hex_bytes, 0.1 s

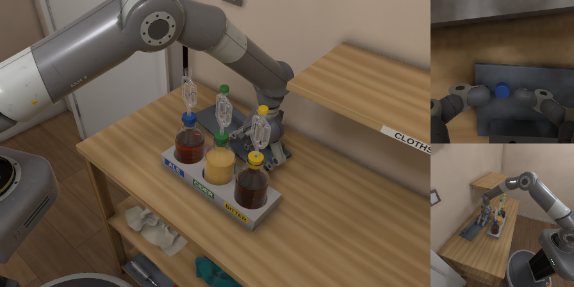R 160 735 752, 0 100 0, -63 0 78, 31, tips 0 -28 158, 30 125 157, 0 26 160, -30 125 157. Base. Camera 754, 2 67 74, 100 -3 0

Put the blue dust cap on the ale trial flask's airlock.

8017F5805800800800CCB800800800800800800800800800800800800800800800
